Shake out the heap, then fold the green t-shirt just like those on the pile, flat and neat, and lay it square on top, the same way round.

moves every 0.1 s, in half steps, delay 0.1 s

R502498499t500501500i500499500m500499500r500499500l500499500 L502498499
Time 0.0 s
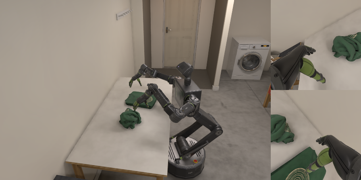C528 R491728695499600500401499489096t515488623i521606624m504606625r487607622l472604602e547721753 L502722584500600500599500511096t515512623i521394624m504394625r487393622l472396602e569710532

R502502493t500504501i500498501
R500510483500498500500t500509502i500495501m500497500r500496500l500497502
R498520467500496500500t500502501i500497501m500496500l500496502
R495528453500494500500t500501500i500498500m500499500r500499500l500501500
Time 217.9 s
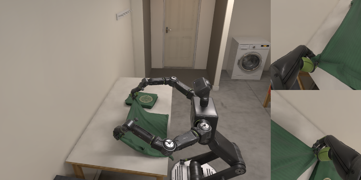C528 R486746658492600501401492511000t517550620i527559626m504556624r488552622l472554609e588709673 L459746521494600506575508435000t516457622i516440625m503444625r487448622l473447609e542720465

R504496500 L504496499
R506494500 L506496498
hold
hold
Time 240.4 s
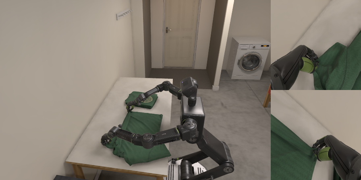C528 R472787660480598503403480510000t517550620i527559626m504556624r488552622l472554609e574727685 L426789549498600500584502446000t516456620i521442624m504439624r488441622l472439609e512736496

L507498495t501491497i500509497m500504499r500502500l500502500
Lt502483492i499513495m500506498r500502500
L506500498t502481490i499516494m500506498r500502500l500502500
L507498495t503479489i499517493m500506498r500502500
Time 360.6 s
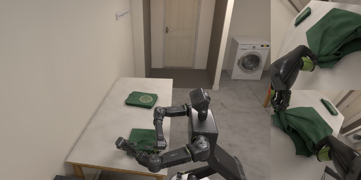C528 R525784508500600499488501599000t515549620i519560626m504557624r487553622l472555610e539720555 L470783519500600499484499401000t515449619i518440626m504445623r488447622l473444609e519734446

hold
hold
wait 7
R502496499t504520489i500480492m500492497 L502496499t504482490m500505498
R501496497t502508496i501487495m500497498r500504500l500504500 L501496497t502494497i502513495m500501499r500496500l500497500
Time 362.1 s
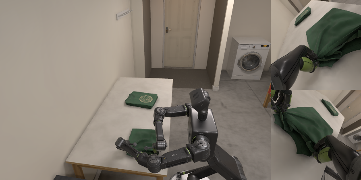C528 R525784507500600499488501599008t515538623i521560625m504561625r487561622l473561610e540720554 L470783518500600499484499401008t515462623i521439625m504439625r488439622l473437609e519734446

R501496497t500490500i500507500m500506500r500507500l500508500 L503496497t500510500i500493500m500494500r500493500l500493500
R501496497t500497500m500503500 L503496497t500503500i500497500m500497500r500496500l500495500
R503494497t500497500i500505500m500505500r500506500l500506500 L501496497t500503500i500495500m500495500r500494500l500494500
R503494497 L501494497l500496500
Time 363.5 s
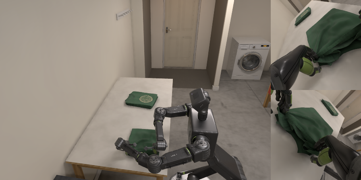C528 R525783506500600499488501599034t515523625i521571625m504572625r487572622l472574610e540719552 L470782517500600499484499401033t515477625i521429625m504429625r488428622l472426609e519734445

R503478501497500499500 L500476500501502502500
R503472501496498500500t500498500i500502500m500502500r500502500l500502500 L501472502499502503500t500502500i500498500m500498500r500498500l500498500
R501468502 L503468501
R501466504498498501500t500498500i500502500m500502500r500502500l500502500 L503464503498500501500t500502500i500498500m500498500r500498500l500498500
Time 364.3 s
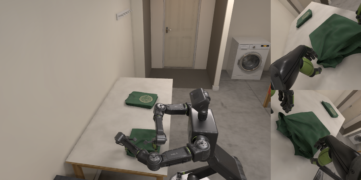C528 R525771508501600495486505599040t515519625i521574626m504575626r487575622l472577610e540712556 L470771519499600498483498401040t515481625i521425625m504425625r488425622l472423609e518729446

R502482521 L510484520e496486512
R501488515 L508488514498500501500
R503494507 L505492507
hold
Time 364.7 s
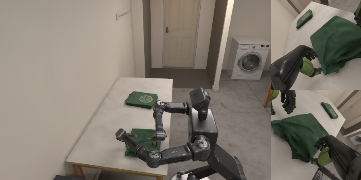C528 R524768512501600495485505599041t515519625i521575626m504575626r487576622l472578610e540709561 L472768522499600497483497401041t514481625i521425625m504425625r488424622l472422609e518726448

hold
hold
L503498503
hold
hold
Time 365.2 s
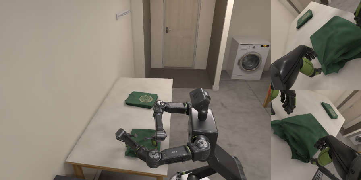C528 R524768512501600495485505599041t515519625i521575626m504575626r487576622l472578610e540709561 L472768522499600497483497401041t514481625i521425625m504425625r488424622l472422609e518726448

R503496503 L507498508500502500500
R507496506500498500500t500499500i500501500r500501500 L513498516500506500500t501501500i500499500m500499500r500499500l500499500
R510494509 L521498526500510500500
R513494512498496501500t500498500i500501500m500501500r500501500l500501499 L526498533502512499500t500502500i500498500m500498500r500498500l500498500
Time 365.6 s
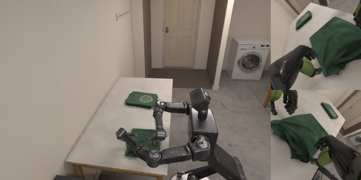C528 R525768513501600495484505599042t515518625i521575626m504575626r487576622l472578610e540708562 L473768525499600497480497402042t515482625i521424625m504424625r488424622l472422609e518726449

R516492513498494501500i500501500 L530500540502516499500
R517492517500494500500i500501500m500502500r500501500l500502500e502490516 L533502541500518500500t500502500i500498500m500498500r500498500l500498500
R516492520499494498500m500501500e505482518 L535504540500518500500
R517494521t501499500i500501500m500501500r500502500e505478519 L537504539501518497500t500502500i500498500m500498500r500498500l500498500e498500529
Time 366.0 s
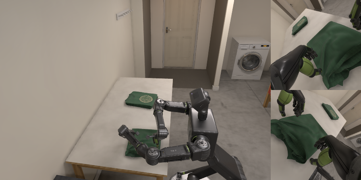C528 R528767516501600494480506598045t514517625i521577626m504577626r487577622l472580609e540707565 L480769533499600498469498405046t515484625i521422625m504422626r488422622l472420609e517727454

R518494523500496500500 L536504538501518497500
R518494523500494500500t500499500i500502500m500501500l500501500 L533506535502518499500t500502500i500498500m500498500r500498500l500498500
R514496525500494500500i500501500 L535510534502518499500
R515496527500494500500t500499500i500501500m500501500r500501500l500501500 L534508532500516500500t500502500i500498500m500498500r500498500l500498500
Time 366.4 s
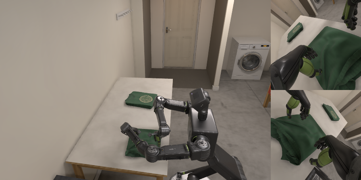C528 R531766520502600494476506597047t515516625i521578626m504578626r487578622l472580609e541703570 L487770541500600499456499410050t515485625i521420625m504420626r488420622l472418609e517728460

R515496528498494501500i500501500 L533508530500516500500
R515496528t500498500m500502500r500502500l500501500 L534510528502518499500t500503500i500498500m500498500r500498500l500498500
R515496528500496500500i500501500e508482527 L535514525502518499500
R515498528500494500500t500498500i500502500m500502500l500502500e514466525 L537516524500518500500i500498500m500498500r500498500l500498500
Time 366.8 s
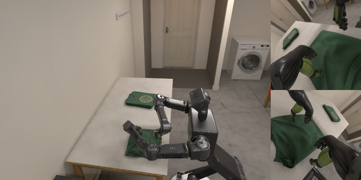C528 R534765526502600493473507596049t515515625i521579626m504579626r487580622l472581609e541702576 L494773547500600500444500417054t515488625i521418625m504418626r488418622l472415609e517730465

R516498535500492500500e518460530 L538522522500518500500
R516498541502492499500t500498500i500502500m500502500r500502500l500502500e520460535 L540530521500520500500t500502500i500498500m500498500r500498500
R513498540501494497500e522462530 L535534519500518500500l501499500
R510498532500494500500e522464524 L528530513500518500500
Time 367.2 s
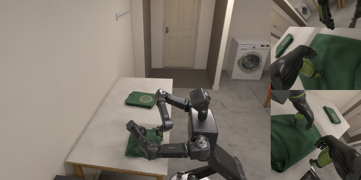C528 R538765534502600493467507594053t515513625i521581626m504581626r487581622l472584609e545694582 L502779552500600499433500426058t515490625i521416625m504416625r488416622l472414609e517733470

R506498517500496500500e514478514 L515524490500512500500
R502498506500498500500 L505516468
L500508455
L498502451
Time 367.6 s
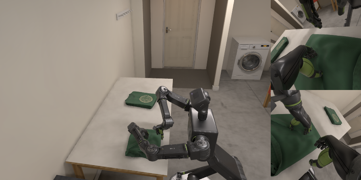C528 R538765538502600493465508593054t515512625i521581626m504582626r487582622l472584609e548689586 L505784549500600499428500431059t515490625i521416625m504416625r488415622l473413609e518736469

L498502449e499496453
L496500450
L495498453
R502498499 L495498453
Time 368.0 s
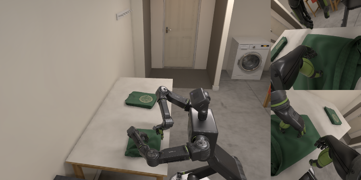C528 R538765537502600493465507593054t515512625i521581626m504582626r487582622l472584609e548689586 L503785538500600500428500431059t515490625i521416625m504416625r488415622l473413609e517736458

L494498451
L494500451
L492500452
R502498499 L494498451
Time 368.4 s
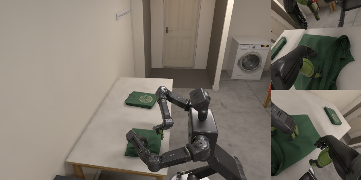C528 R538765537502600493465507593054t515512625i521581626m504582626r487582622l472584609e548689586 L502785527500600500428500431059t515490625i521416625m504415625r488415622l473413609e518737449

R503498497 L494500446
R502498493 L495500444e511498457
R500498489 L496500439e512494454
R499498485 L496500439e512496459
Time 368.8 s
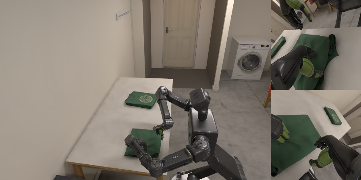C528 R538765536502600493465507593054t515512625i521581626m504582626r487582622l472584609e548689585 L500785515500600500428500431059t515490625i521416625m504415625r488415622l473413609e521737440

R500498483 L494500446e512500465
R499498481 L493500453e511500472
R497500482 L491500467e505498485
R497500480 L488498479
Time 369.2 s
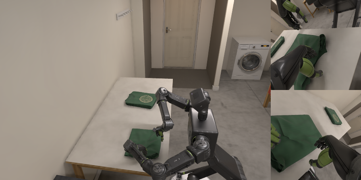C528 R537765532503600493465507593054t515512625i521581626m504582626r487582622l472584609e547689581 L498786503500600500428500431059t515490625i521416625m504415625r488415622l473413609e524737432

R497498475 L481484490500496500500
R495498470e488520475 L478470498500490500500
R493498464e483534472 L477458502500486500500
R490498463t500499500i500501500l500501500e487526471 L474452504500486500500
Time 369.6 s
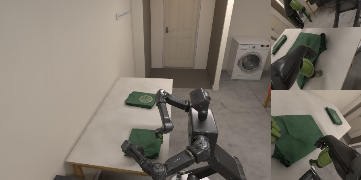C528 R536765526503600493465507593054t515512625i521581626m504582626r487582622l472584609e546691576 L494782501500600500432500427060t515490625i521416625m504415625r488415622l473413609e524735431

R490498468 L474456504500486500500
R490500474i500501500m500501500r500501500 L475464507500484500500
R491500476 L475472514500484500500
R492500479500500500500t500499500i500501500l501501500 L474476521502484499500
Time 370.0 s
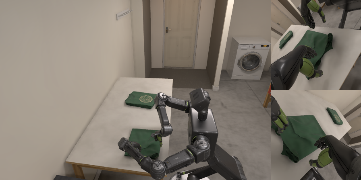C528 R533765518503600493465507593056t515512625i521582626m504582626r487583622l472585609e544695570 L487773502501600500440501420060t515490625i521416625m504415625r488415622l473413609e522731433

R491502482 L472480528502482499500
R491502482t500498500i500501500m500501500r501501500l500501500 L472482534500482500500
R492504484i500501500 L473484541500482500500
R492504486i500501500r500502500e493520488 L472484545503482501500
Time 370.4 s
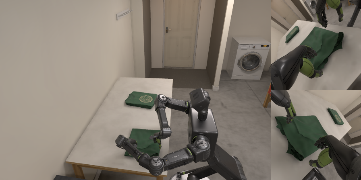C528 R530766514503600494465507593058t515510625i521583626m504583626r488583622l473586609e543697565 L481770509502600501452502413060t515490625i521416625m504415625r488415622l473413609e520730438

R494504490r500501500 L474488544503484501500
R495504491 L477492541500488500500
R496502495 L484494532500490500500
L490496523501492502500
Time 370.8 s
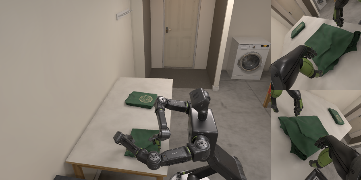C528 R528767511503600494465507593059t515510625i521584626m504583626r488585621l472586609e542699563 L475768518502600502461503408060t515490625i521416625m504415625r488415622l473413609e518728447

R502500499 L496498512
hold
hold
hold
R497500499501498502500 L504500499502502499500
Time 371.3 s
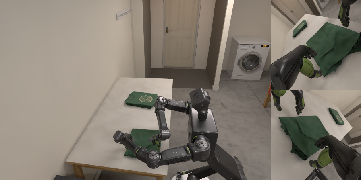C528 R528768511503600494465507593059t515510625i521584626m504583626r488585621l472586609e542700562 L474768520501600503464503407060t515490625i521416625m504415625r488415622l473413609e518728449

R492502497503496501500 L505504496504504499500l500501500
R486506491505496502500e496520484 L505508492504508499500t501496500i500503500m500502500
R482508488508494503500m500499500r500499500l500499500e494532479 L505510490506510498500t500501500i500501500m501500500r500501500e503504501
R480512486510492505500t501504500i500497500m500498500e496528472 L506514487507510495500t500496500i500503500m500502500
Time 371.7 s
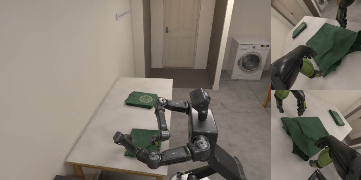C528 R526769510502600496463505593059t515510625i521584626m504583626r488585621l472586609e542701560 L474769519502600505461506408059t515490625i521416625m504416626r488415622l473414609e518730449

R480516486511492506500t500499500i499500500m501500500e497528471 L506516487507512497500t500500499i500501500m500501500l500501500
R482518488511492506500t500505500i500497500m500498500e498530473 L507520491507514497500i500499500r500501500
R487518490511490506500t500500499i500500499m500500499r500499500e500526477 L506520493507512497500t500501500i500499500
R493520494508492505500i501500500e499524481 L504520499506510498500
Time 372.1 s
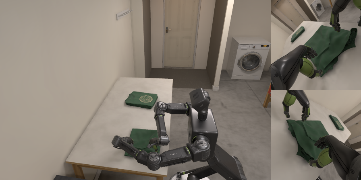C528 R521772507498600504457495590056t515511625i521582626m504582626r488584622l472585610e541708554 L475773516506599510453512413055t515488624i521418625m504417626r488416622l473415609e518732448

R497522499506496504500i500501500m500501500e498528488 L504522499503508497500
R500524500506498504500t500499500e497532493 L504522500
R501526502e497530493 L503522503
R501528502e497530497 L503526503
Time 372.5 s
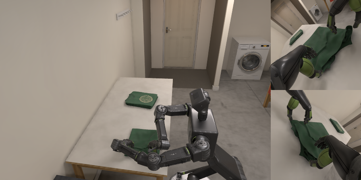C528 R519778506495599510454489588056t515512624i521582625m504583625r488583622l472585610e541714551 L476778516509599513448516416056t515489625i521417625m504417626r488417622l473415609e518735450

R501530502501500502500e497530499 L503528503
R501528504503500503500e499530496 L503524503
R501524504e499524498 L501518504
R501518504e499518498 L502514506
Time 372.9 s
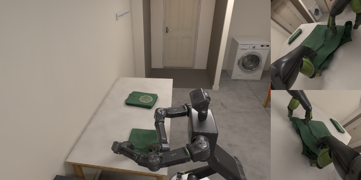C528 R519784507494599512454486588056t515511624i521582625m504583625r488583622l472585610e540720550 L476784516509599513449515416056t515489625i521417625m504417626r488417622l473415609e518738451

R501512504e499514498 L504510505
L503504503
hold
hold
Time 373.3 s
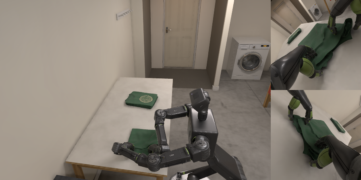C528 R519788507494599512454486588056t515511624i521582625m504583625r488583622l472585610e540723550 L476787516508599513448515416056t515489625i521417625m504417626r488417622l473415609e518739452

hold
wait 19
R503500501 L503498501
R501502502 L503500501
R501504504 L503502503
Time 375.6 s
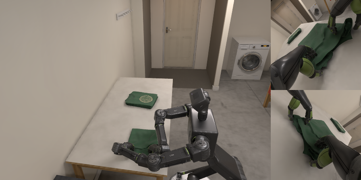C528 R519788507494599512454486588056t515511624i521582625m504583625r488583622l472585610e540723550 L476787517508599513448515416056t515489625i521417625m504417626r488417622l473415609e518739452

R501504504 L503504503
hold
R501500502 L503502501
hold
R503500501 L503500501
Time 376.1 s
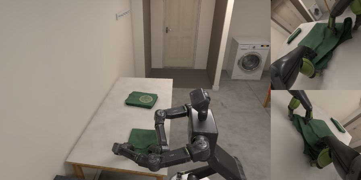C528 R519789508494599512454486588056t515511624i521582625m504583625r488583622l472585610e540724550 L476788517508599513448515416056t515489625i521417625m504417625r488417622l473415609e518740452

R503502501
hold
R501500504t500504500i500498500m500499500r500494500l500494500 L503500503t500496500i500502500m500502500r500506500l500506500
R500500504t501510500i500495500m500497500 L504500505t501486498i500507499m500504499
R500500506t501519498i500490499m500495499 Lt502474496i500513499m500507499r500505500
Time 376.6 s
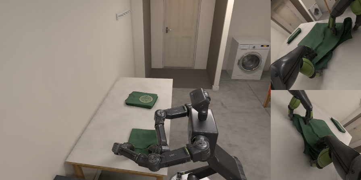C528 R519789508494599512454486588056t515511624i521582625m504582625r488582622l472584610e540724551 L476788517508599513448515416055t515488625i521418625m504418625r488418622l473417609e518740452

R500500506t502530493i499484497m500491498r500497500l500497500 L506498504t503466491i499519497m500511498r500505500l500504500
R500498504t503532490i499481497m500488498r500495500l500495500 L506498504t502475492i499517497m500512498r500507500l500506500
R500498504t501518495i500488498m500490499r500493500l500493500 L506498504t500491497i500510498m500510499r500509500l500509500
R500498506t500501501i500496500m500493500r500491500l500492500 L504500505t499501501i500504500m500505500
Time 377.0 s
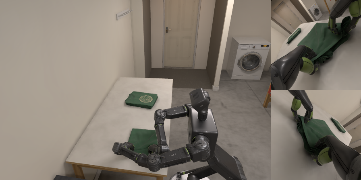C528 R518789508494599512454486588014t517541619i520566623m504573624r488575622l472577610e540724551 L476788518508599513448515416009t517456618i520435623m504429624r488426622l473424609e518740452

R500500506t499493504m500496501r500491500l500492500 L504500505t499510504i500499501m500499501r500501500l500501500
R500500504t499493503i500499500r500495500l500495500 L504498505t498517505i500494501m500497501r500497500l500497500
R500500504t499489503i500504501m500501500r500501500l500501500 L506498504t498518505i501493502m500496502
R500500506t499487503i500506502m500502501r500504500l500504500 L507498506t499511503i501496502m500499502r500500499l499500500
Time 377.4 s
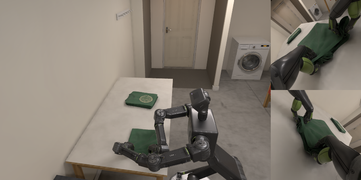C528 R518789509494599512454486588010t516539621i520562623m504567624r488565622l472568610e540724552 L477788518508599513449515416017t516465622i520434624m504432624r488430622l473428609e518740452

R500500506t499487503i500507502m500503501r500504500 L505500507i501498501r500501500l500501500
R500498506t499494502i501503502m500500502r500501500l500500499 Lt500495500i500502500m500501500r500506500l500506500
R498498507t500500501i501502501m500502501r500496500l500495500 L504500505t501486497i499506498m500502499r500506500l500506500
Rt501511498i500496499m500499500r500495500 L506498504t502477493i499511497m500505498l500505500
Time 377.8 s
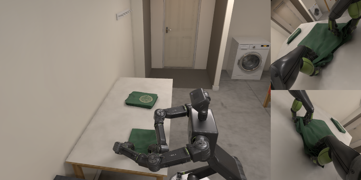C528 R518789510494599512454486588027t515526624i521568625m504568625r488569622l472571609e540724553 L477788519508599513448516416029t515475625i521431626m504432625r488431622l472429609e519740453

R500500504t502521494i499489497m500496499r500495500l500495500 L504498505t503473490i499514496m500507498r500503500l500503500
R500500504t503529489i499484495m500493498 L504500505t503476489i500514496m500507498
R500500506t503527488i499484495m500492498r500498500 L504500505t502480491i500513496m501507498r500502500l500502500
R500500506t502521490m501493498r500497500l500498500 L504498505t503480490i500514495m501507498r500503500l500502500
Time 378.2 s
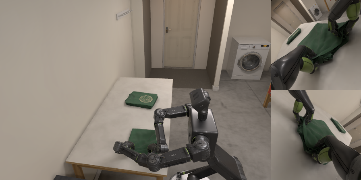C528 R517789511494599512454486588004t516543620i520560624m504564624r488563622l472565609e539723554 L478788520508599513448516416004t516457620i521438624m504436624r488436622l472434609e519740453

R500500504t502521489i500486495m501493498r500497500l500497500 L504498505t503479490i499515495m500507498r500503500l500503500
R500500504t503521489i500484495m501493498r500497500l500497500 L505500507t502478489i499516495m500508498r500503500l500503500
R500498506t503522489m500492498l500497500 Lr500503500
R500500506t502522488r500498500 L506500504t503478488i499518494m501508497r500503500l500502500
